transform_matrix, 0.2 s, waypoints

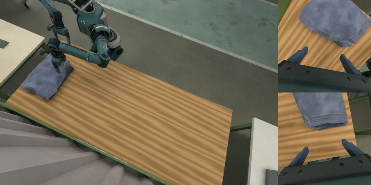R 338 97 190, 25 18 -95, 59 -81 0, 110. L 422 370 243, 23 -5 -97, -52 -85 -8, 106. Base. Camera 273 1110 1112, -26 -29 -92, -86 51 8
right matrix: 0.769 0.589 0.248 0.338 0.562 -0.808 0.176 0.097 0.304 0.004 -0.953 0.190; gripper: 0.110
left matrix: 0.824 -0.518 0.230 0.422 -0.523 -0.851 -0.046 0.370 0.219 -0.082 -0.972 0.243; gripper: 0.106
base: 0.000 0.000 0.000

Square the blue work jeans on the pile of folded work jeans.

right matrix: 0.769 0.589 0.249 0.338 0.562 -0.808 0.176 0.097 0.305 0.005 -0.952 0.190
left matrix: 0.874 -0.437 0.214 0.383 -0.438 -0.898 -0.042 0.368 0.211 -0.057 -0.976 0.243
